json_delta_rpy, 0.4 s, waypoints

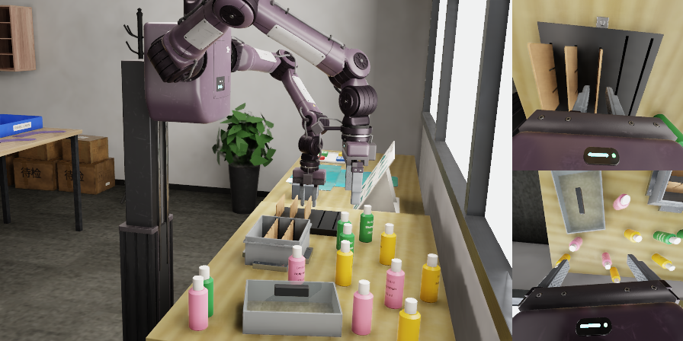R 542 -299 294, 0 0 -100, -19 98 0, 110. L 352 323 77, 0 1 -100, 100 0 0, 30. Base. Camera 621 -1544 624, -23 95 -23, 97 24 2

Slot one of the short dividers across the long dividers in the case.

{"right": {"position": {"x": -0.2, "y": -0.1, "z": 0.1}}, "left": {"position": {"x": -0.5, "y": -0.2, "z": -7.3}, "rotation": {"roll": 0.0, "pitch": -0.1, "yaw": 0.0}, "grip": 0.01}, "base": {"forward": -0.1, "left": -0.2, "turn_left": 0.0}}
